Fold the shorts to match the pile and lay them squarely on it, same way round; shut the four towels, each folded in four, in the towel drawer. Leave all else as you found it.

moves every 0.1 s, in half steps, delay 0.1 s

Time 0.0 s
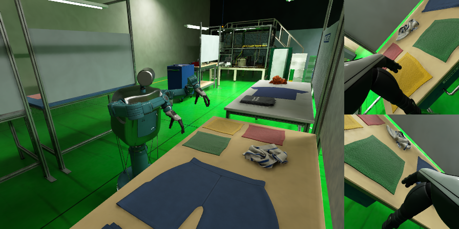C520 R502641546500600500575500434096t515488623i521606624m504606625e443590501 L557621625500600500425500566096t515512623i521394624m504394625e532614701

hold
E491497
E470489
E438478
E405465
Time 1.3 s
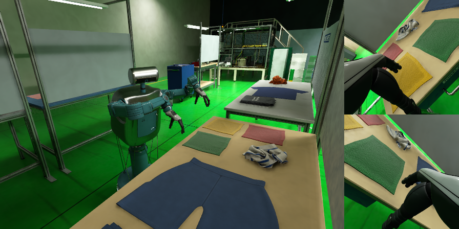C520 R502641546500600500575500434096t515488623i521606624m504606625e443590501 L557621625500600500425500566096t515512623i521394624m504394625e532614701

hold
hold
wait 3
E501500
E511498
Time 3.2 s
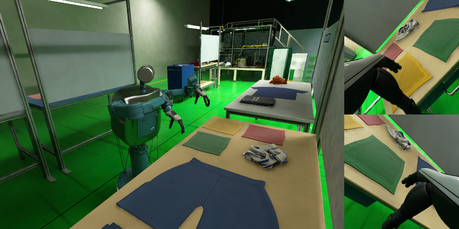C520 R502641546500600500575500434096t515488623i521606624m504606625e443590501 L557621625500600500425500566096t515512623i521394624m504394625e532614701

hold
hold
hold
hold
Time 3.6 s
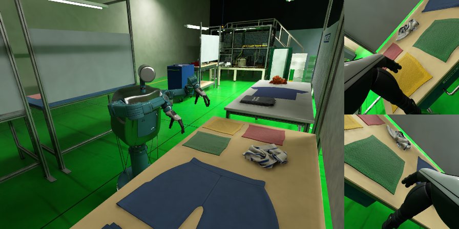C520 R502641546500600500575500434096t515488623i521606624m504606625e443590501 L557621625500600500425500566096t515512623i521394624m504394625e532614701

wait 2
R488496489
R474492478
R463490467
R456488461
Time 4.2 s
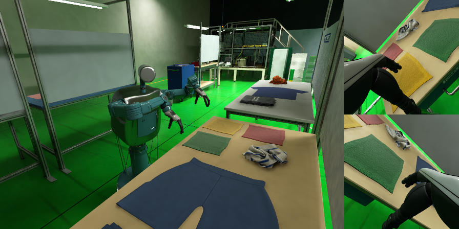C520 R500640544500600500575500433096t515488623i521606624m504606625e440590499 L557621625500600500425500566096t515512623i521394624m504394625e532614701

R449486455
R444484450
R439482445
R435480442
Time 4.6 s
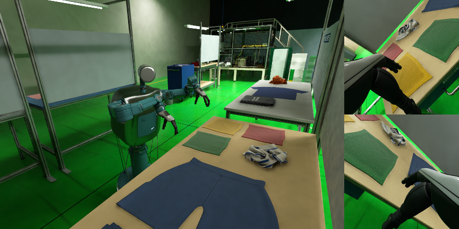C520 R490637534500600500575500434096t515488623i521606624m504606625e427590492 L557621625500600500425500566096t515512623i521394624m504394625e533614701

R433482441
R433482441
R434482440
R433480441
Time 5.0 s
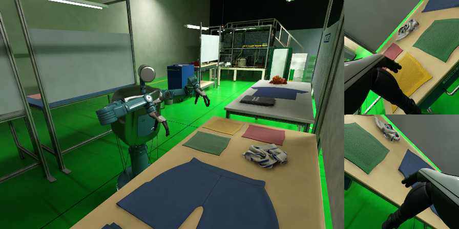C520 R476633522500600500575500434096t515488623i521606624m504606625e405591486 L557621625500600500425500566096t515512623i521394624m504394625e532614701

R433480441
R433480441
R433482441
R433482441
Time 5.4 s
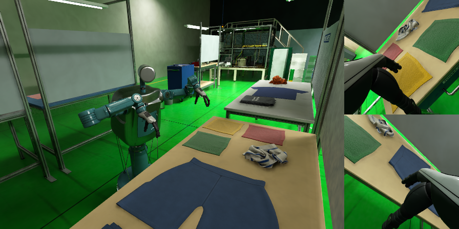C520 R462629509500600500575500434096t515488623i521606624m504606625e382594487 L557621625500600500425500566096t515512623i521394624m504394625e532614701

R434482440
R434482440
R435482442
R440484447
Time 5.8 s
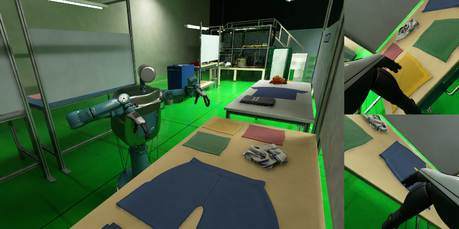C520 R448625497500600500575500434096t515488623i521606624m504606625e361599494 L557621625500600500425500566096t515512623i521394624m504394625e532614701

R447486455
R456488461
R465488467
R471490473
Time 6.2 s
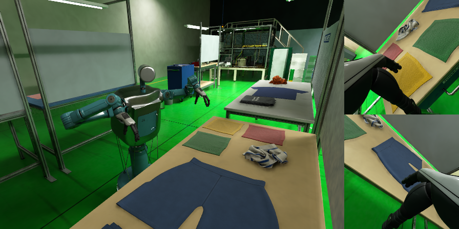C520 R435622486500600500575500434096t515488623i521606624m504606625e349602502 L557621625500600500425500566096t515512623i521394624m504394625e532614701

R483496484
hold
R500500500
hold
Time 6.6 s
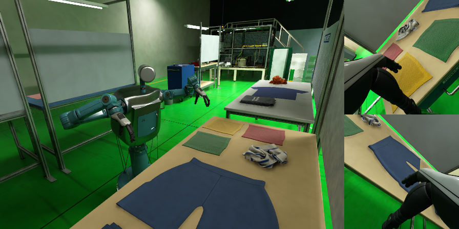C520 R432621483500600500575500434096t515488623i521606624m504606625e347602503 L557621625500600500425500566096t515512623i521394624m504394625e532614701

E498500
E486502
E461507
E429513
E398519
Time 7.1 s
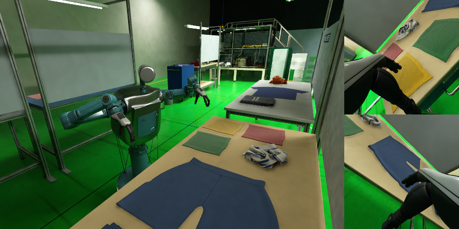C520 R432621483500600500575500434096t515488623i521606624m504606625e347602503 L557621625500600500425500566096t515512623i521394624m504394625e532614701

E372524
E354527
E345529
E347529
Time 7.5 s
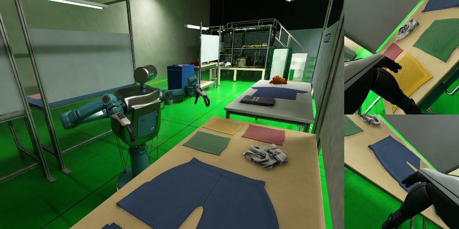C520 R432621483500600500575500434096t515488623i521606624m504606625e348602503 L557621625500600500425500566096t515512623i521394624m504394625e532614701

E358527
E378523
E406518
E441511
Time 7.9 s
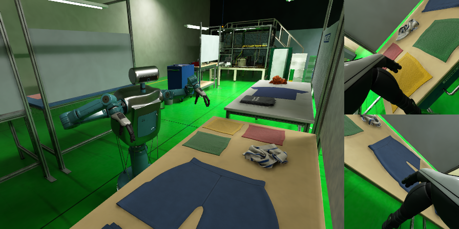C520 R432621483500600500575500434096t515488623i521606624m504606625e348602503 L557621625500600500425500566096t515512623i521394624m504394625e532614701

hold
hold
hold
hold
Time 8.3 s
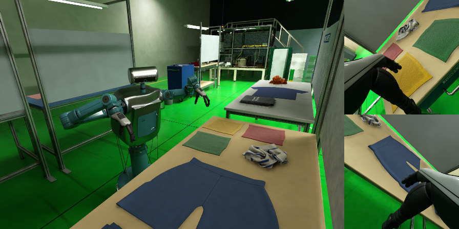C520 R432621483500600500575500434096t515488623i521606624m504606625e348602503 L557621625500600500425500566096t515512623i521394624m504394625e532614701

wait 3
B501498500
B502493501
B503486502
B505479503
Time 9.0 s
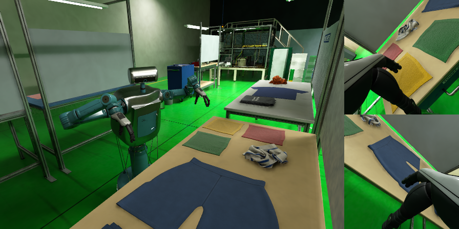C520 R432621482500600500575500434096t515488623i521606624m504606625e346602500 L557621624500600500425500566096t515512623i521394624m504394625e531614699

B507472503
B509466504
B510461505
B511456506
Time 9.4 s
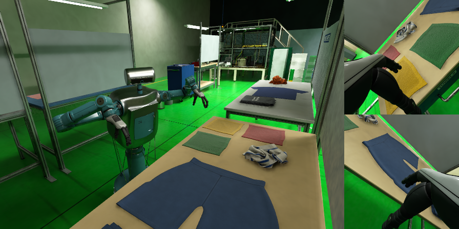C520 R428621472500600500575500434096t515488623i521606624m504606625e343602491 L551621615500600500425500566096t515512623i521394624m504394625e526614691

B512451506
B514446506
B515442507
B516438508
